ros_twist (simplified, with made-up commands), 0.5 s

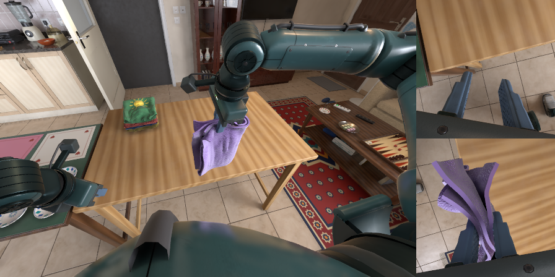R 416 -133 1123, 28 5 -96, 96 2 28, 18. L 377 227 1004, 43 1 -90, -44 -87 -22, 36. Base. Head -15 45. Camera 108 -21 1395, 68 -18 -71, -26 -97 0

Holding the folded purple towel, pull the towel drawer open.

right_twist: {linear: {x: 0.000, y: 0.000, z: 0.000}, angular: {x: 0.00, y: 0.00, z: 0.00}}
right_gripper: {position: 0.009}
left_twist: {linear: {x: 0.000, y: 0.000, z: 0.000}, angular: {x: 0.00, y: 0.00, z: 0.00}}
left_gripper: {position: 0.036}
cmd_vel: {linear: {x: 0.000, y: 0.000}, angular: {z: 0.000}}
head: {pan: 0.00, tilt: 0.00}
